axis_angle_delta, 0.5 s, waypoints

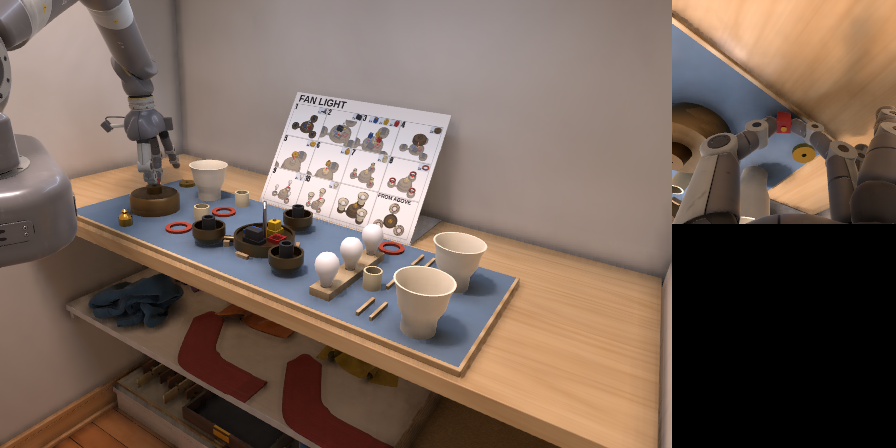R 453 597 42, 7 -5 -100, 54 84 0, 14, tips 0 -20 175, 30 119 162, 0 17 177, -30 114 166. Base. Camera 77 -646 440, 57 73 -38, 80 -60 6

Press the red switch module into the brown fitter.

position: 0.4 -2.1 4.0; rotation: 0.00 0.00 -1.00 9.9; gripper: 0.0; thumb: 0.0 1.7 -0.7; index: 0.0 -1.5 1.1; middle: 0.0 -2.6 -1.2; ring: 0.0 -0.5 0.3
